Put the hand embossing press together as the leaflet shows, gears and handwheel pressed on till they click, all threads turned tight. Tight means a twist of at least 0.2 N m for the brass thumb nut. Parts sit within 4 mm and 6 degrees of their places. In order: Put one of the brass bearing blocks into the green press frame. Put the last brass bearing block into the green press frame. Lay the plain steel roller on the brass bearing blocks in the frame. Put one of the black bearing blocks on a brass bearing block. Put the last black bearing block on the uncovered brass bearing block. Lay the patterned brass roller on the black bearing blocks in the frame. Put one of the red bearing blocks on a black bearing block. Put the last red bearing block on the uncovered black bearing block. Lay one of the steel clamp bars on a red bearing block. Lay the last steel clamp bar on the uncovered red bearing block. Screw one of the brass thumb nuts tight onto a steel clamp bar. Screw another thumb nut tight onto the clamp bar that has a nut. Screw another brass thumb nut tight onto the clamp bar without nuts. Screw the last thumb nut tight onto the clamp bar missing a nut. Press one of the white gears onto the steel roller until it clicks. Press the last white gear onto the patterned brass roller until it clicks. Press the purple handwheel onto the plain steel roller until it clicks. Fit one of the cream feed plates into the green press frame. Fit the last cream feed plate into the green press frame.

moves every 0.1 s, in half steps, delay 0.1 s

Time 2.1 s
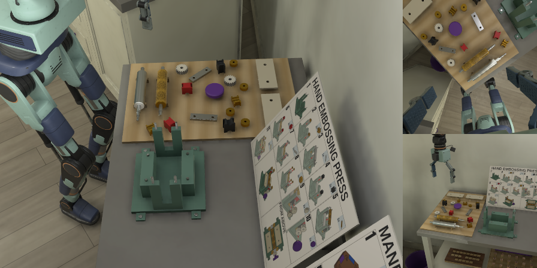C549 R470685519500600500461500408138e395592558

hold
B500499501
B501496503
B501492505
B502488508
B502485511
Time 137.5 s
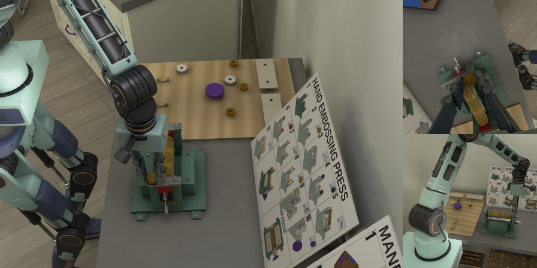C549 R466722411501600499406501535025e417607470

R500502500500614500500
R500502500500616500500
R500500500500610500500
R500500500500570500500
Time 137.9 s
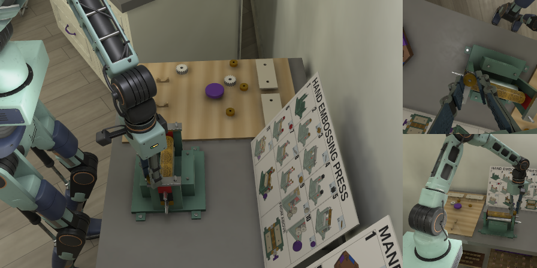C549 R466722411501600500463501593026e421610475

hold
hold
hold
R500500500500502500510
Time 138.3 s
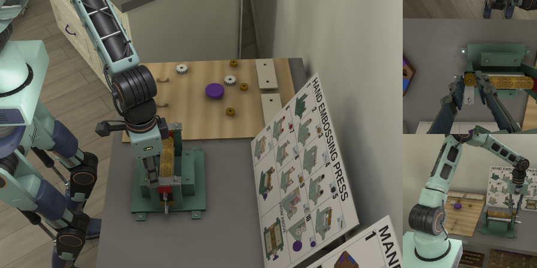C549 R466722411501600499472501596025e422610476

R500500500500502500508
hold
hold
R501486502500496500500
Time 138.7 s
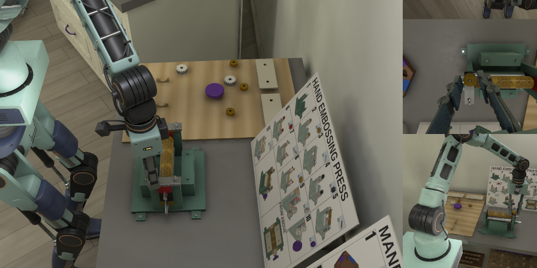C549 R466722411500600499473501596034e422610476

R504460505500492500500
R514450525500476500504
R533460556500452500500
R550482578500436500500
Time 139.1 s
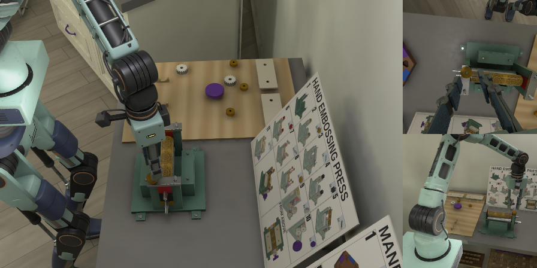C549 R469713417501600499455501589038e418606479

R555498587500432503500
R554506586500432503500
R555510587500430500500
R555512587502430499500
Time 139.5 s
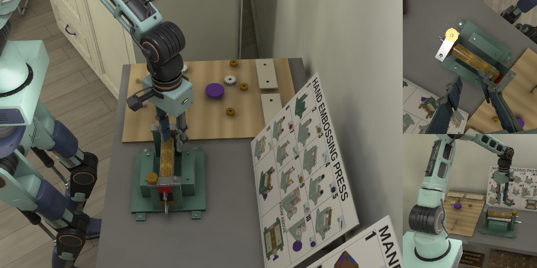C549 R482714436500600499416501554038e418606485

R554514586502432499500
R552522584500432500500
R554530586501430502500
R552536584503430500500
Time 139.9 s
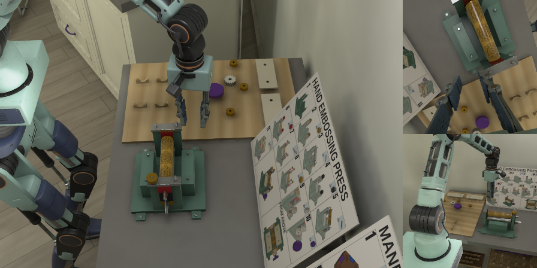C549 R494718455500600499400500504038e422609488

R550542578502432499500
R549546577502432499500
R549550580502430499500
R549550577502432499500
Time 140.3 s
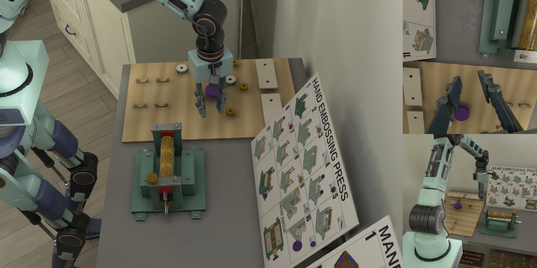C549 R505728473500600500412499453038e430617491

R546548574502434499500
R542548567502438499500
R535544555502446499500
R527540543500456497500
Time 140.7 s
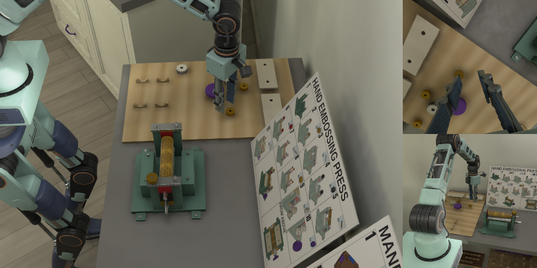C549 R514739487499600500443500418038e438627493

R517536528500466497500
R508526515502478499500
R503510503
hold
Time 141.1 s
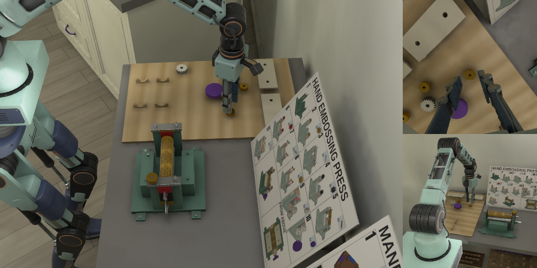C549 R516744491500600500458500409038e440631494

R500500500500500500500
hold
hold
R500508500500502500500
R500516500500504500500
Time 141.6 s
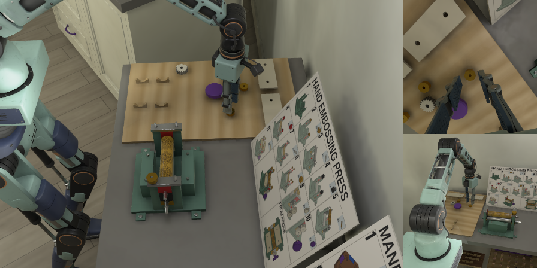C549 R516745491500600500457500410038e440631494

R500522500
R500522500
R497520500
R500516500
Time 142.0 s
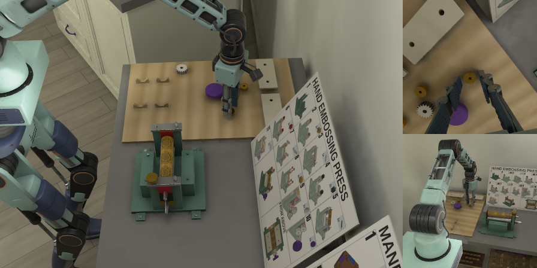C549 R516749491500600500456500410038e442633494

R500510500
R500506500
hold
hold
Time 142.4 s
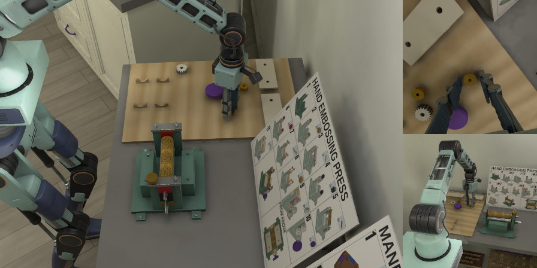C549 R516751491500600500456500410038e442634494

R500500500500500500476
hold
hold
hold
hold
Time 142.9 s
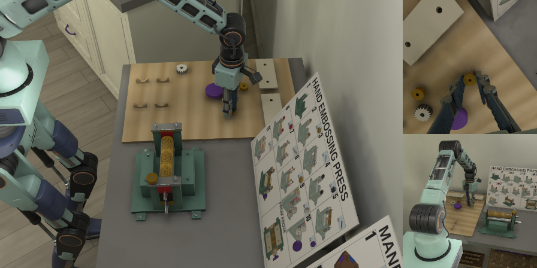C549 R516751491500600500456500410025e442634494

hold
hold
hold
R496474493500488500500
R491450481500470500500
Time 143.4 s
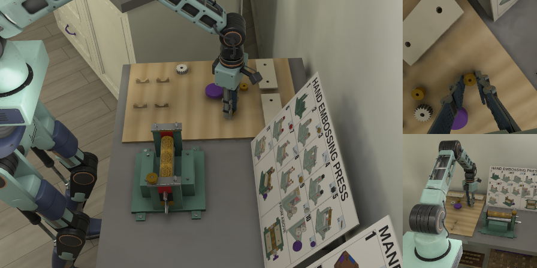C549 R516751491500600500457500410025e441633493

R483440459500450500500
R472448437500434500500
R465456424500424500500
R463462421500422500500
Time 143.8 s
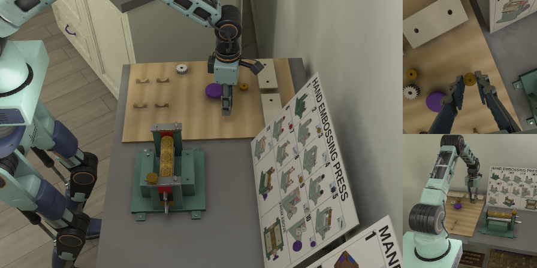C549 R512739481501600500497500400025e435623484

R464466422501424502500
R464468420501422502500
R463468418500422500500
R463468421498424501500
